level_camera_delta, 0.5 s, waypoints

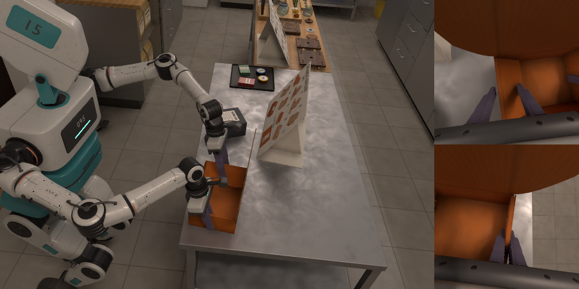R 28 1000 708, 26 96 -5, -21 0 -98, 9. L 75 962 927, 23 96 -17, -22 -12 -97, 56. Base. Camera 1023, 3 67 74, 100 -5 0

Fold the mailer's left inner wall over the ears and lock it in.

R500502501500500501491 L501505502508500498499 B500500500
